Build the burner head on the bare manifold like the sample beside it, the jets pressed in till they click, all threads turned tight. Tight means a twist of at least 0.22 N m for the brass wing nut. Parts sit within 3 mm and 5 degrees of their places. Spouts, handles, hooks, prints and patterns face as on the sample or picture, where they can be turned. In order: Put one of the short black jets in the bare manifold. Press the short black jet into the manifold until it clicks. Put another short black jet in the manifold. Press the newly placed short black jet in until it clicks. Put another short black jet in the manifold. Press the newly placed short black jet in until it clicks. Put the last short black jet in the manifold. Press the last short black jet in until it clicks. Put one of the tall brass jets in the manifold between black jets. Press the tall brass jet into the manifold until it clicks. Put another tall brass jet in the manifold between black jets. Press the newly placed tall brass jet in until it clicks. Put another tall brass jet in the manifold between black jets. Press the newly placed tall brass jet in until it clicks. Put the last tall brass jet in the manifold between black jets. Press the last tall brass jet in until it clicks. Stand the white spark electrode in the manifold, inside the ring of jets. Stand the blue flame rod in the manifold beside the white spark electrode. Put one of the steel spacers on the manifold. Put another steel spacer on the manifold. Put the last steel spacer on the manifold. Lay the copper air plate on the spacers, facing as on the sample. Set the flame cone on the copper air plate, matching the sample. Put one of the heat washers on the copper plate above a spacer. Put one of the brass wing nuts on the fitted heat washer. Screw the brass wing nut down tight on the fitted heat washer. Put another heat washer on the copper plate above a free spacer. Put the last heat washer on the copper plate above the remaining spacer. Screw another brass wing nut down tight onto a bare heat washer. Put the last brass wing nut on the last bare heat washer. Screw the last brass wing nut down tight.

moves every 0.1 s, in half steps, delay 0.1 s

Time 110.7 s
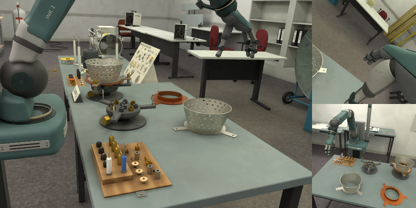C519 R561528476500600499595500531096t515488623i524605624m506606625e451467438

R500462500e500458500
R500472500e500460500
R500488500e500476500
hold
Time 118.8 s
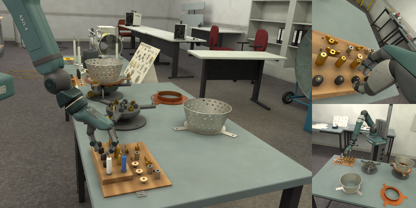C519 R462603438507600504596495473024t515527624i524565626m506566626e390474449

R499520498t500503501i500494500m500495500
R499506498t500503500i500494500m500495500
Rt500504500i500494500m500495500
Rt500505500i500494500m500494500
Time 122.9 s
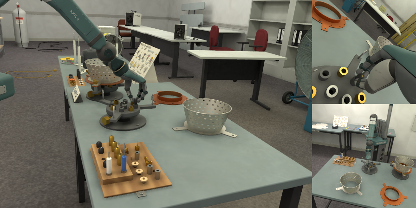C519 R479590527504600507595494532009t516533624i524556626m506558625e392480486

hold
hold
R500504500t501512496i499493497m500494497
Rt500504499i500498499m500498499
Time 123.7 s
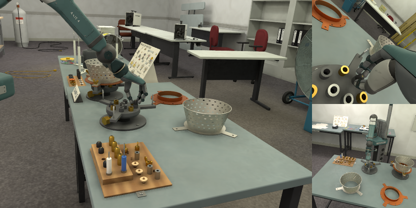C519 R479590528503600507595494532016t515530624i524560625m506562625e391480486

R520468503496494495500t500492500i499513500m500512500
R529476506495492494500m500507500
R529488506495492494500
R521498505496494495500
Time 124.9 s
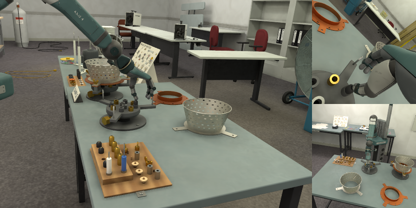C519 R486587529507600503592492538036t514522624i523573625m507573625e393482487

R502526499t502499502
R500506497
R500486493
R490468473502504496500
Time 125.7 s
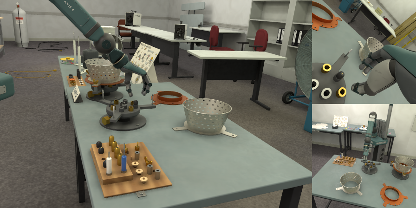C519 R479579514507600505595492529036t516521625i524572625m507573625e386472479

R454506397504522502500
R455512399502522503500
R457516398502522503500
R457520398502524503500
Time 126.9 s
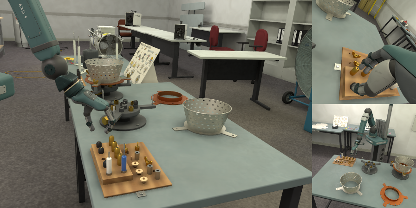C519 R454596459508599509598494481036t515521625i524572625m507572625e382467458

hold
hold
hold
R502508499t500506500i500495500m500495500
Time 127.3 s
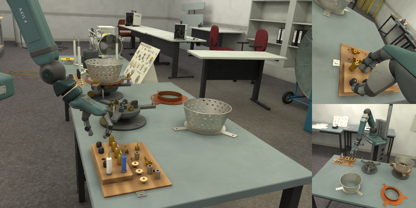C519 R454597458508599509598494481036t515521625i524572625m507572625e383467458

R502514499
R502522499t500506500i500495500m500495500
R500526500i499499500m500499500
R499526498t501508498i499496499m500496499
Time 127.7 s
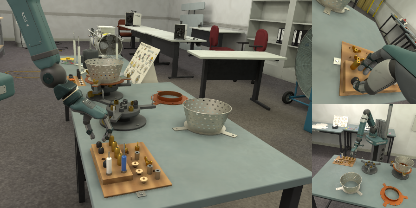C519 R454601458508599509598494481024t515527625i524566625m506567625e387470457

R500522500t500504499i500498500m500498500
R500516500t501509498i500495499m500495499
R500512500t499496501i500501501m500500501
hold
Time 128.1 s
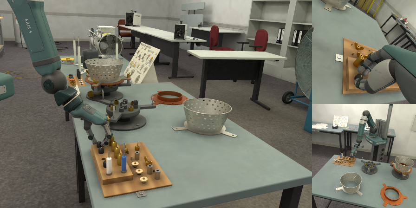C519 R454605458508599509598494481015t516533623i524563625m506563625e389473457

Rt499494501
Rt500498500i500501500m500501500
hold
R500502500t500506500i500494500m500494500
Rt500505500m500495500
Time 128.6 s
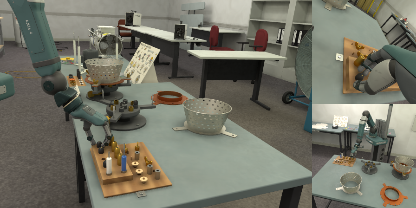C519 R454605458508599509598494481020t515529624i524564626m507564626e390473457

Rt500505500i500494500m500494500
Rt500504500i500493499m500494499
Rt500501499i500498499m500499499
Rt501508497i499496498m500497498
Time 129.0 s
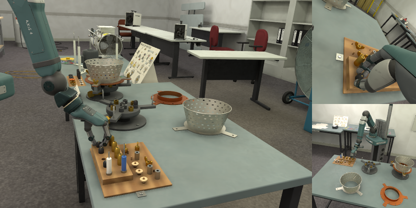C519 R454606458508599509598494481012t515531625i524558626m507559626e390473457

Rt502516495i499494498m499494497
Rt502519493i498492497m499492496
R500496500t502517494i498491497
R500476500m500491496
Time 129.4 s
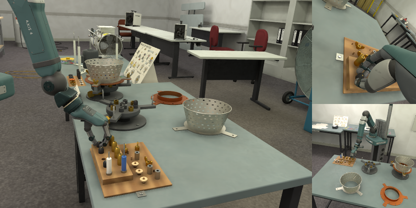C519 R454605458508599509598494481009t515534624i524558625m506559625e390473457

R502456503
R514442522500494500500
R528438544501490502500
R541448566501486502500
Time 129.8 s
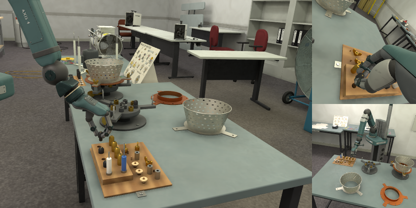C519 R457594462507599509599495484009t515534624i524558625m507559625e382467460

R549462580500482500500
R552474588500480500500
R550482592500482500500
R544484597500482500500
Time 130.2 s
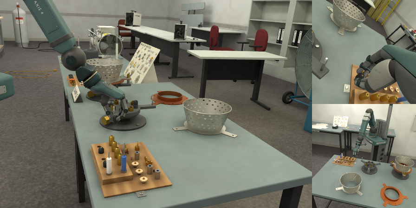C519 R468588480505599510600495498009t515534624i524558625m507559625e383467466

R536484600502482499500
R524486604502482499500
R514486607502480499500
R502486608500480500500
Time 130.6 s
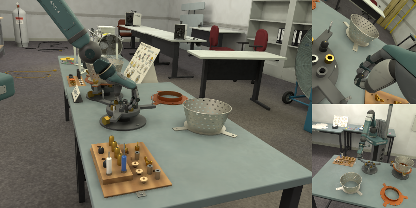C519 R474585502504599511599495512009t515534624i524558625m507559625e385470475

R494484606500480500500
R484486606502480499500
R477488607502480499500
R474494603502482499500
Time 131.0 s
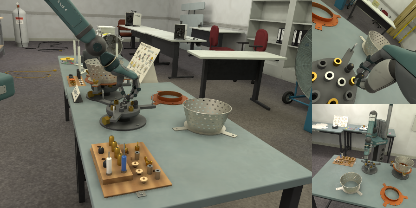C519 R471582524503599511596495526009t515534624i524558625m507559625e384471483

R474502596500482500500
R482512573500486500500
R487520547500492500500t501517495
R492516523
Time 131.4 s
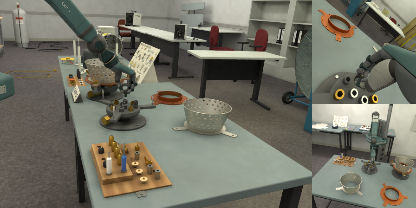C519 R467584539501599511593495536010t515534624i524558625m507559625e384474489

hold
hold
hold
R500506503500498497500
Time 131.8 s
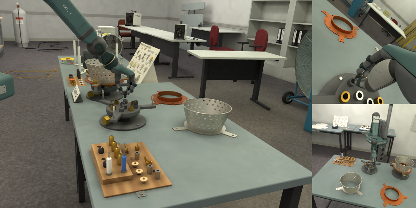C519 R467585540501599511593495536010t515534624i524558625m507559625e384474490

R498512504501496494500
R497518502
R498520501
R500520500
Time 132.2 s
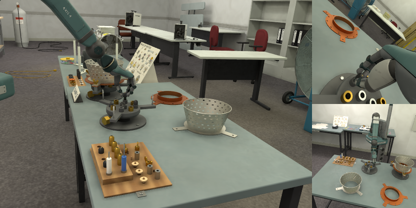C519 R466589541503599512592492538010t515534624i524558625m507559625e385476491

R500518500
R500512500
hold
hold
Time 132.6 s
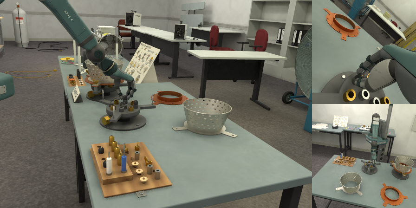C519 R466591541504599512592492538009t515534624i524558625m507559625e386477491

R500504500t500509497i499495498m500496498
Rt501500500i500499500m500499500
Rt500498500i500502500m500502500
R500498500t500496500i500504500m500504500
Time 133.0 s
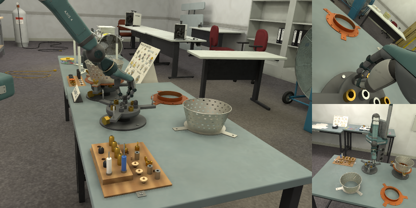C519 R467591541504599512592492538012t515532624i524559626m507560625e387477491

R501484502500498500500t500490500i500512500m500511500
R507470502497496500500t500488500i500514500m500513500
R518468507494492495500t500492500i500509500m500508500
R528476511490486493500t500497500
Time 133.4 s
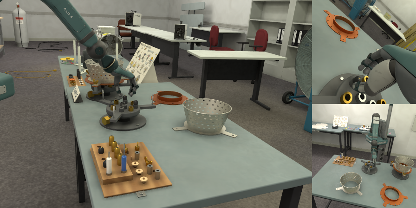C519 R468586542505599509591492541036t515522624i524572626m507573625e385476491

R528488511490486493500
R522500509494490495500
R511512504
R503522500
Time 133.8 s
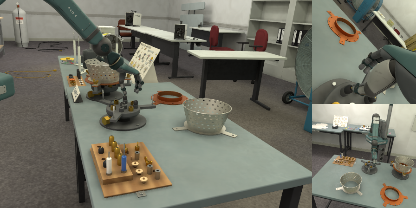C519 R473586543508600505587491548037t515521624i524572626m507573625e387478492

R500526500500500500500
R499532498
R502532499
hold
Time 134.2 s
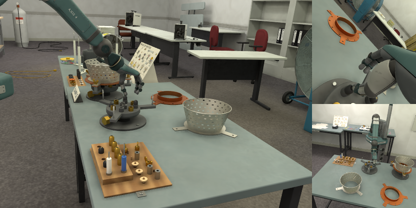C519 R473587543508600504587491548036t514522624i524572626m507573625e388479492

Rt501500501
hold
R500528497t502500501
R500512497
R502496493
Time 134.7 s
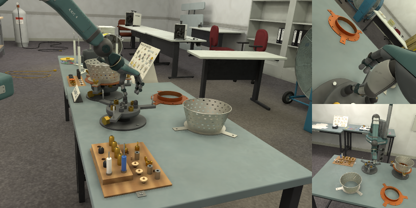C519 R473587543507600504588492548036t514522624i524572626m507573625e388479492

R507488472502506499500t502499501
R510486446503510498500
R514492421503516500500t499500500
R517504405503520500500
